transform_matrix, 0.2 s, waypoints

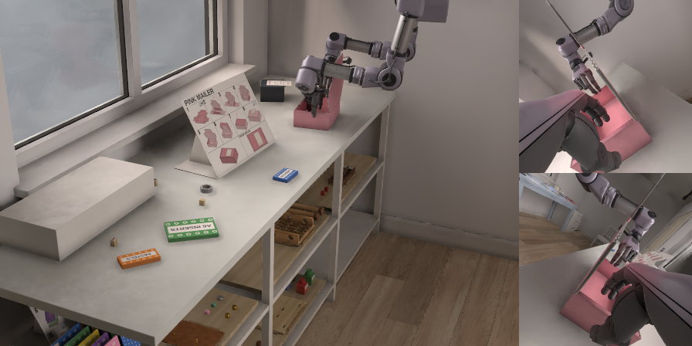R 380 -147 864, 1 22 -97, 5 97 22, 52, tips 15 13 124, 24 80 125, 5 80 125, -11 40 66, -27 38 59. L 391 88 865, -1 -23 -97, 5 97 -23, 52, tips 15 -13 124, 23 -80 125, 5 -81 125, -11 -40 66, -27 -38 60. Base. Camera -43 2796 1793, 22 -89 -41, -97 -24 1
right matrix: -0.999 0.050 0.008 0.380 0.051 0.973 0.224 -0.147 0.004 0.224 -0.975 0.864; gripper: 0.052; thumb: 0.015 0.013 0.124; index: 0.024 0.080 0.125; middle: 0.005 0.080 0.125; ring: -0.011 0.040 0.066; little: -0.027 0.038 0.059
left matrix: -0.999 0.049 -0.013 0.391 0.051 0.972 -0.227 0.088 0.001 -0.228 -0.974 0.865; gripper: 0.052; thumb: 0.015 -0.013 0.124; index: 0.023 -0.080 0.125; middle: 0.005 -0.081 0.125; ring: -0.011 -0.040 0.066; little: -0.027 -0.038 0.060
base: 0.000 0.000 0.000

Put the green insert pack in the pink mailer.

right matrix: -0.999 0.050 0.007 0.378 0.050 0.973 0.224 -0.147 0.004 0.224 -0.975 0.889
left matrix: -0.999 0.050 -0.014 0.390 0.052 0.973 -0.227 0.088 0.002 -0.228 -0.974 0.890; thumb: 0.015 -0.014 0.124; index: 0.024 -0.080 0.125; ring: -0.012 -0.040 0.066; little: -0.027 -0.037 0.060
